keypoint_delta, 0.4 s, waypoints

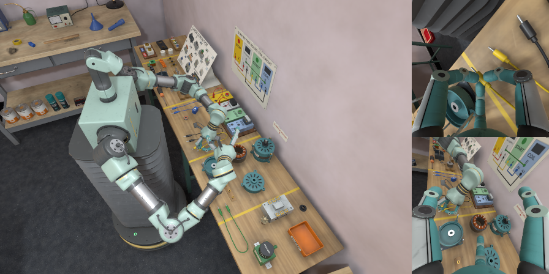R 86 918 707, 9 34 94, 98 11 -13, 142, tips 0 -82 147, 71 41 147, -71 41 147. L -35 1178 849, -43 84 -34, -22 28 94, 11, tips 0 15 132, 10 -5 131, -12 -7 132. Base. Camera 1220, 0 78 62, 100 0 0

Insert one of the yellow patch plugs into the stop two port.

R500500500500500500500500500 L504479503502498490497504509t500494496i498501500m506506495 B500500500
